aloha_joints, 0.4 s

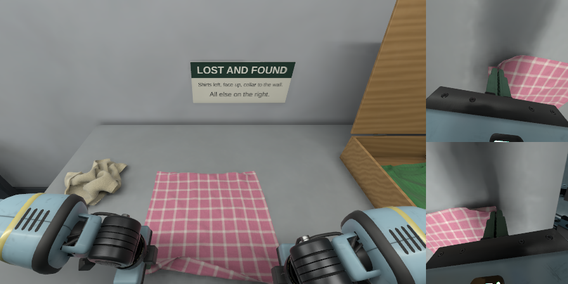R joints 95 44 -116 136 48 -75 11, 301 -169 38, 16 1 -99, -99 -2 -16, 2. L joints 95 44 -112 129 53 -73 5, 340 173 37, 15 0 -99, 99 1 15, 2. Torso joints 473. Base. Head 0 40. Camera 153 0 603, 77 0 -64, 0 -100 0
[1.662, 0.763, -1.963, 2.256, 0.930, -1.278, 0.082, 0.02, 1.662, 0.761, -2.028, 2.372, 0.844, -1.306, 0.187, 0.02, 0.473, 0.000, 0.000, 0.000, 0.001, 0.698]

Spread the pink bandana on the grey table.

[1.631, 0.763, -1.978, 2.275, 0.902, -1.282, 0.108, 0.01, 1.633, 0.754, -2.064, 2.388, 0.797, -1.304, 0.228, 0.00, 0.474, 0.000, 0.000, 0.000, 0.001, 0.701]
